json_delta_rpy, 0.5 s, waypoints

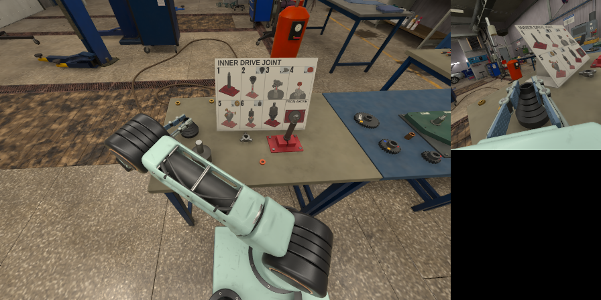R 550 321 85, 78 -63 1, -63 -78 0, 33. Base. Head 0 53. Camera -5 135 588, 61 0 -79, 0 -100 0

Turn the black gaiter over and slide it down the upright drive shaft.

{"arm": {"position": {"x": -7.9, "y": -53.0, "z": 85.1}, "rotation": {"roll": 20.7, "pitch": -15.8, "yaw": -7.2}, "grip": 0.20}}
